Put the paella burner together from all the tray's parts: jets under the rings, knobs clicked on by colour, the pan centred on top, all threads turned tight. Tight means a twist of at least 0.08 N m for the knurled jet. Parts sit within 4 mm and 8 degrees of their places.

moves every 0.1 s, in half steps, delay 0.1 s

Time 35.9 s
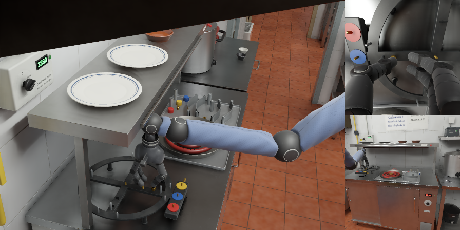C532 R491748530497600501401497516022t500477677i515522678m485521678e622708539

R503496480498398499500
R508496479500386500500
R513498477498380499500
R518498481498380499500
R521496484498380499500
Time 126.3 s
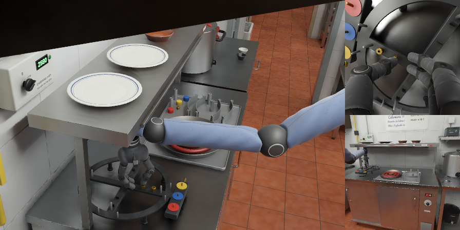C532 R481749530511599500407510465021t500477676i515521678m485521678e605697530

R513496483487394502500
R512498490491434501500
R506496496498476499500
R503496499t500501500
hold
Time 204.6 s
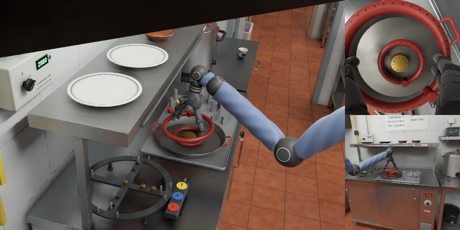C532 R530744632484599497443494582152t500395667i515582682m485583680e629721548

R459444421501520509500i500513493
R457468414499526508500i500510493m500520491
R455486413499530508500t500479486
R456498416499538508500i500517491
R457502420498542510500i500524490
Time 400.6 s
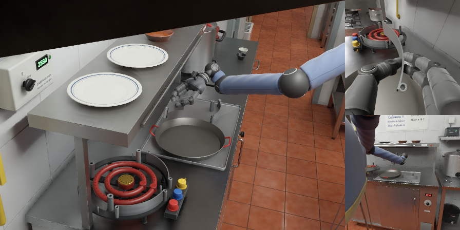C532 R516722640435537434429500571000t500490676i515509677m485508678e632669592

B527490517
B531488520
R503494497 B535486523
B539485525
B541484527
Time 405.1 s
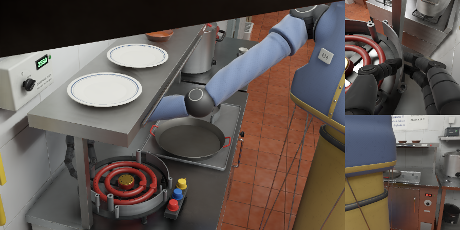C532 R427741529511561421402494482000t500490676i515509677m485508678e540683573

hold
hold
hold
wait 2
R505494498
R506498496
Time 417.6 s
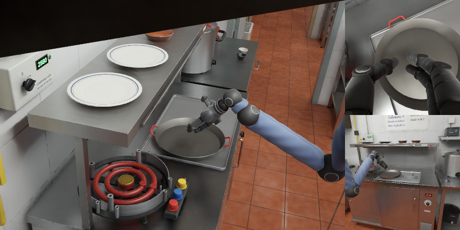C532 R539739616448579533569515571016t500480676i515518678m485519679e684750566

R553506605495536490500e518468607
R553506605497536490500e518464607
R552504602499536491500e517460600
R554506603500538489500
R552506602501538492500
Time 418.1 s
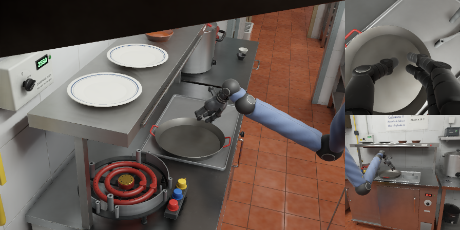C532 R554742648470584545591511541016t500480676i515518678m485519679e690739598

R552506602503538492500
R552506602505536491500
R550506601507536492500
R549506599509536493500
R548506596510536495500
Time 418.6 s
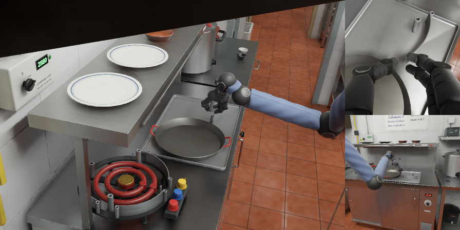C532 R567745676492584554600504509016t500480676i515518678m485519679e695724622

R547506592510534495500
R541504579510528495500
R535502566510524495500
R522500538
R509496512503504499500
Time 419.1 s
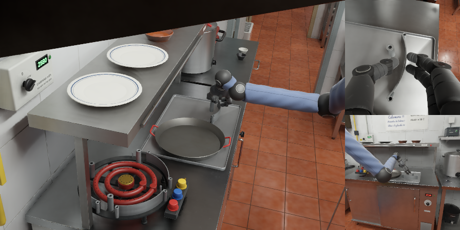C532 R578747698511579560598500482016t500480676i515518678m485519679e696711635

hold
hold
R506512500
R509528505
R511540506
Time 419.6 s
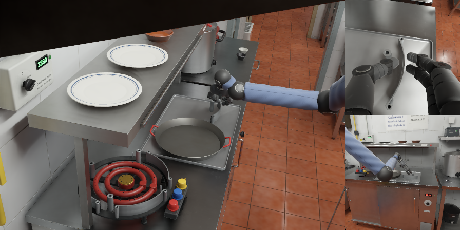C532 R579749699511579561598500482016t500480676i515518678m485519679e696712634

R509542503
R508542501
R504534499
R501524498
R501516498
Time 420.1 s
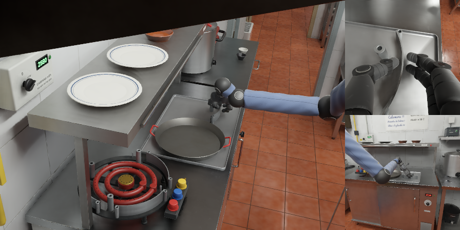C532 R580759700511579561598500482016t500480676i515518678m485519679e697716631

R503506499
R503500497
hold
hold
hold
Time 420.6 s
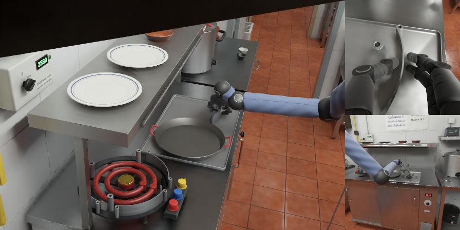C532 R580762700511579561598500482016t500480676i515518678m485519679e697717630

hold
hold
R500496500
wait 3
Rt500505500i500495500m500494500
hold
Ri500495500m500494499
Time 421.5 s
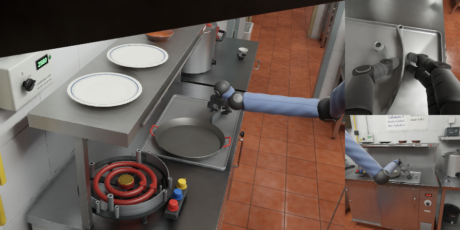C532 R580762700511579561598500482011t500483676i515517678m485516679e696717629

Rt500505500i500494500m500494499
Rt500504500i500495500m500494500
Rt500504500i500494500m500495500
Rt500502500m500499500
Rt500510495i500493496m500493496
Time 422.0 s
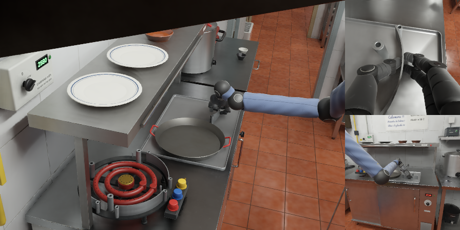C532 R580762700511579561598500482000t500487677i515510679m485509679e696717630

Rt500520489i500486492m500485492
Rt500528484i500479489m500479489
R503486499t500526485i500480490m500480490
R503474499t500525486
R503450492497496501500
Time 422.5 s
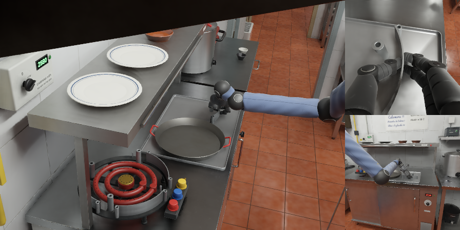C532 R580761700511579561598500482000t500490675i515508677m485508677e697716630

R504420484491490501500
R494400475487482500500e487530465
R476394466485478499500e463536461
R457404454484474496500e438534465
R441420446485470495500e420528469
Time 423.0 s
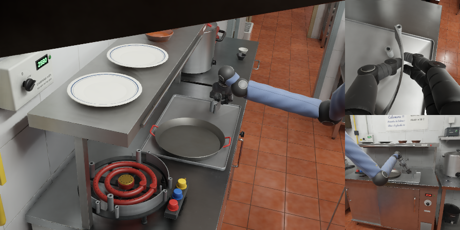C532 R576740694503584554600499496000t500490675i515508677m485508677e691722624

R432442441485468495500e415528465
R426462435485468495500e413528460
R425478430487468495500e415530452
R427492426489466494500
R428502425491464497500
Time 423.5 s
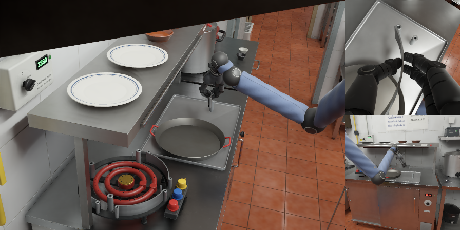C532 R558729678494590543596494526000t500490675i515508677m485508677e671728615

R428506423491464497500
R430510419490462498500
R430512419494462500500
R432512418496462501500
R434512414497462501500
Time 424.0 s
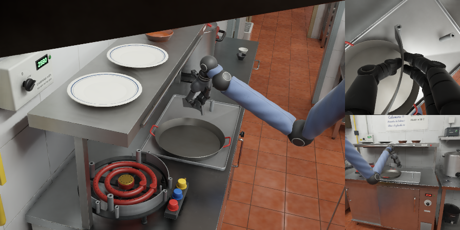C532 R538733657484593533582494557000t500490675i515508677m485508677e655735598

R438512413499460504500
R439510412500460506500
R437508409502458507500
R437504411506460507500
R432502411510458508500
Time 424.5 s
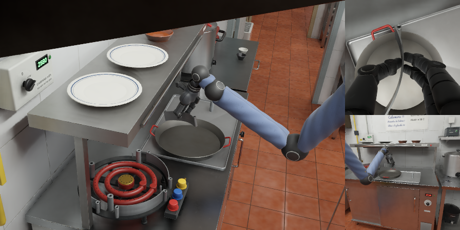C532 R520736633471592525556495583000t500490675i515508677m485508677e646741578

R432500413512458509500
R427496414513458511500
R424490417515458512500
R422488422516458514500
R417486425518458515500
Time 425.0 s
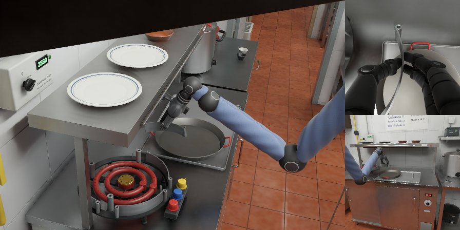C532 R502736613457587523526488596000t500490675i515508677m485508677e641742566

R413486428519458518500
R411484434518458520500e465498432
R409488439514458520500e451492414
R409492446510458519500e435482399
R408496449505458515500e412466391
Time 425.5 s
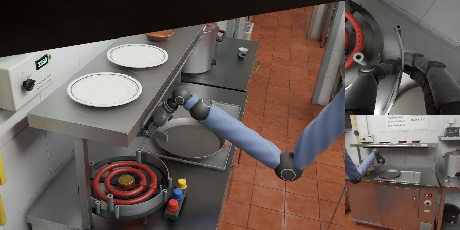C532 R475733593435575514488472595000t500490675i515508677m485508677e628740544

R409496452498458510500e393446401
R412496455493460506500
R422500457490464505500
R438506454485472499500
R456512452483476489500
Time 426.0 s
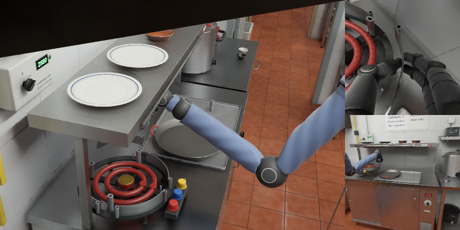C532 R452734580430570487457473586000t500490675i515508677m485508677e601724523

R474520461480482480500
R489528472477484470500
R498524487481488472500
hold
R505498498
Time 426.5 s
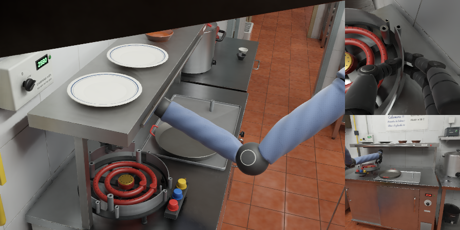C532 R446741572448577465442498581000t500490675i515508677m485508677e585709523

hold
hold
hold
hold
R502496501
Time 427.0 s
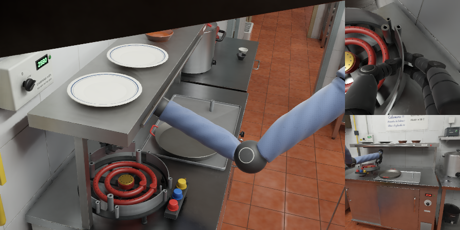C532 R447741572448578465442498581000t500490675i515508677m485508677e585709523

hold
hold
hold
R500498500504504501500
R497502501506508502500
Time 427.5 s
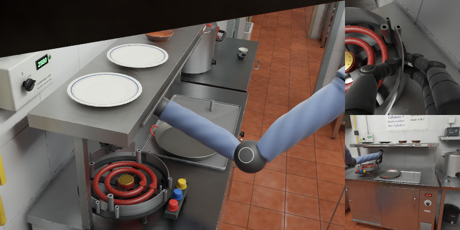C532 R447741572448578465442498582000t500490675i515508677m485508677e585709523

R499508502504508501500
R502512501502504501500
R504520499
R503526499
R505528498
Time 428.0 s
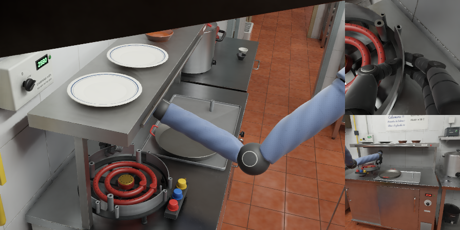C532 R445746573446578470446495584000t500490675i515509678m485508677e589714526

R507522498
R505506498
hold
hold
R504496499t500513494i500490496m500489495
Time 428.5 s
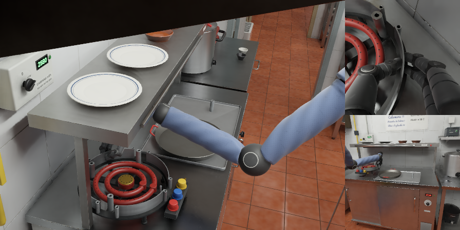C532 R446750573446578470446495584000t500490675i515509677m485508677e591715526

Rt500499500i500499500m500499500
Rt500499500i500501500m500501500
Rt500498500i500503500m500503500
Rt500497499i500504499m500504499
Rt500493500i500508500m500508500
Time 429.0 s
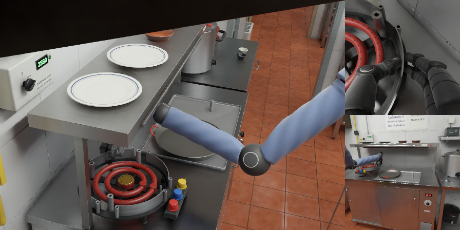C532 R446750573446578470446495584002t500487676i515511678m485511678e591715527

Rt500493500
R501496496t500495501
hold
hold
R506478500499502502500
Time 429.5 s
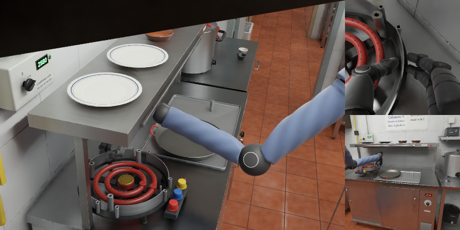C532 R446750573446578470446495584016t500480676i515518678m485518678e591715527

R513448505499508502500
R523432513499516504500
R533438525499524504500
R540460542499530504500
R541480562499534502500
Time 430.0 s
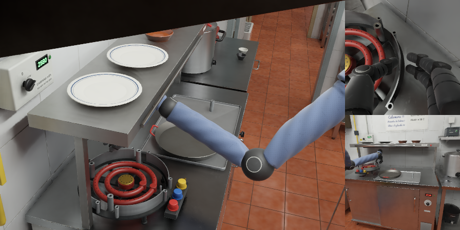C532 R452737579439576478461495592016t500480676i515518678m485518678e595718521

R541496579500536500500
R542504588500536500500
R541506592500538500500e550542572
R540508594500538500500
R542512596500538500500
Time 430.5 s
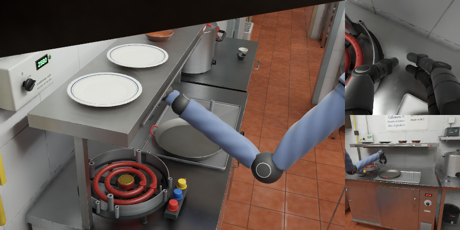C532 R462739603436577499493496600016t500480676i515518678m485518678e608729535

R542512596501538503500
R541512598501538503500
R538512595501538504500
R538514595500538506500
R537514590501536509500
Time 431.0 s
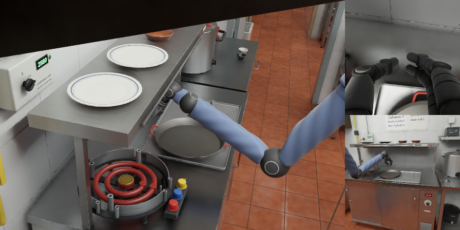C532 R472743630437575520528498596016t500480676i515518678m485518678e620736552

R534512583501532509500e535510549
R531510571501526509500e529508543
R522506551502520507500e518504528
R513500524e506500513
Re498498506
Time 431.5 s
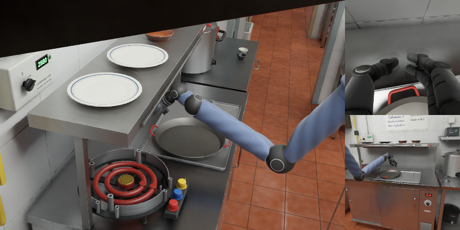C532 R478746646438571533547500588016t500480676i515518678m485518678e627738559

hold
hold
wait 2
R501496496
R501494496
hold
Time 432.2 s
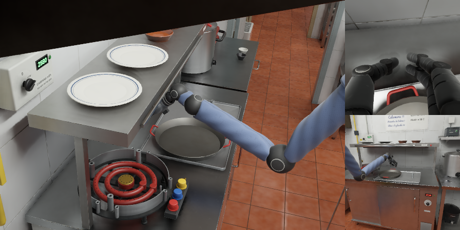C532 R478746646438571533547500588016t500480676i515518678m485518678e627738560

hold
hold
B498500501
B492499502
B484498505
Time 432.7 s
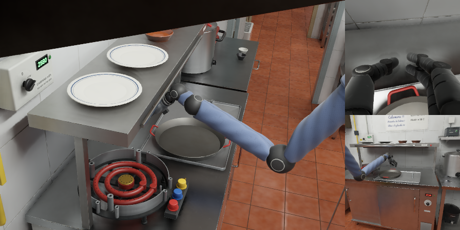C532 R478746646438571533547500588016t500480676i515518678m485518678e628738560

B475497507
B466496510
B459494512
B452493514
B446492516
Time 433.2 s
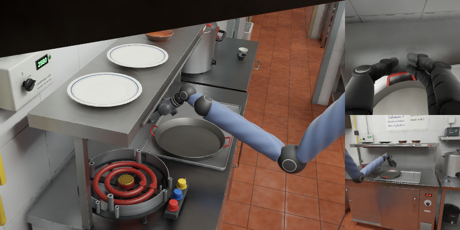C532 R491745642436571531543500590016t500480676i515518678m485518678e643738561

B440492518
B436491519
B432490519
B430490520
B428490521
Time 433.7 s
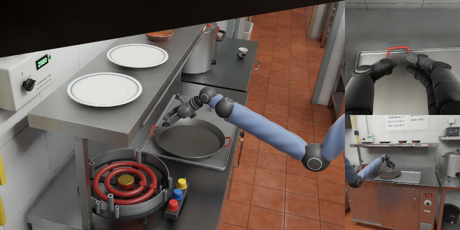C532 R513745636434571526537500593016t500480676i515518678m485518678e671738566

B428490521
B429490520
B431490520
B435490519
B440491518
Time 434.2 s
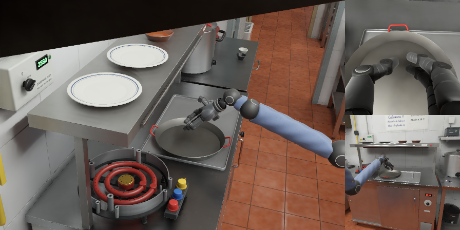C532 R538745631433571521530500595016t500480676i515518678m485518678e700738574

B445492516
B451493514
B458494512
B465495510
B473497508
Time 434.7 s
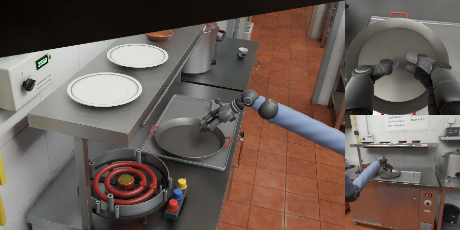C532 R554746629432571518525500597016t500480676i515518678m485518678e719738580

B483498505
B491499503
hold
hold
hold
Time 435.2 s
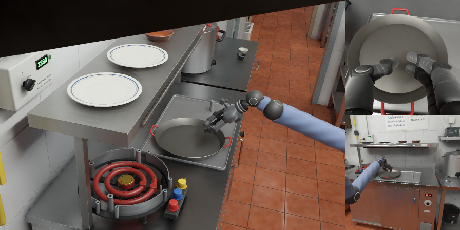C532 R557746629432571517524500597016t500480676i515518678m485518678e723738581

hold
R514490537503504503500t500498500i500502500m500502500
R522490574504510506500t500493500i500507500m500507500
R527492601506514507500t500494500
R527492612508514507500e514502548
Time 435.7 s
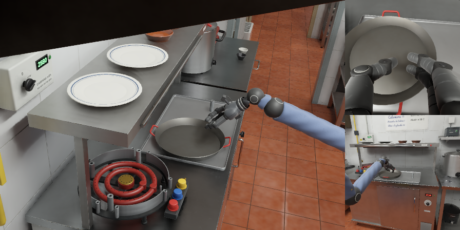C532 R560745639431569522529499596023t500476676i515522678m485522678e724738584

R530490622509516510500e517500553
R531490624509516512500e516500549
R534490628510518512500e513498545
R532488627510516512500e508496541
R531492624510516512500e506494541
